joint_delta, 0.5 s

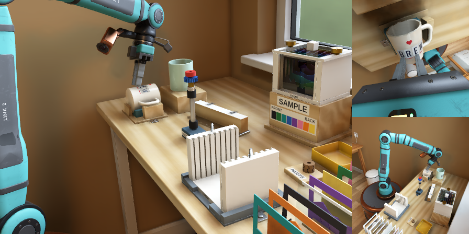R joints -9 4 107 1 93 -148, 585 82 869, -40 -5 -92, -36 -91 21, 25. Base. Camera -186 -886 1214, 65 67 -36, 70 -71 -7

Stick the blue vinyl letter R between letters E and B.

R507513480497507494477 B500500500
